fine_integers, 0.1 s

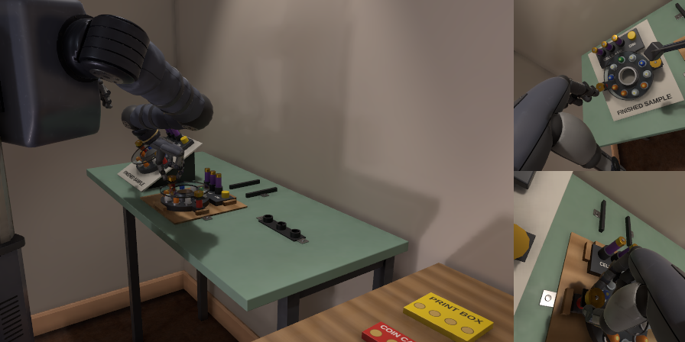R 531 59 70, 0 -1 -100, 76 -65 1, 14, tips 17 27 124, 15 66 125, 7 45 63, -10 43 56, -22 41 51. L 461 315 274, 1 0 -100, -99 17 -1, 96, tips 15 12 123, 21 -106 124, 4 -106 125, -13 -107 122, -28 -104 102. Base. Camera -576 -920 526, 82 49 -29, 52 -85 1
53142,5943,6970,28449,13164,-18,1359,1735,2680,12426,1486,6593,12520,677,4486,6297,-1003,4297,5562,-2178,4146,5092,46072,31529,27356,-20222,23996,-86,9600,1511,1200,12309,2107,-10567,12423,401,-10621,12529,-1251,-10689,12155,-2812,-10439,10220,0,0,0

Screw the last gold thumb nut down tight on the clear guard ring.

53197,5966,6976,24625,19445,-35,1801,1635,2280,12425,1486,7003,12521,676,4440,6447,-1035,4242,5570,-2127,4115,5129,46094,31523,27339,-20222,23993,-73,9600,1511,1200,12309,2107,-10567,12423,401,-10621,12529,-1251,-10689,12155,-2812,-10439,10221,4,-1,0
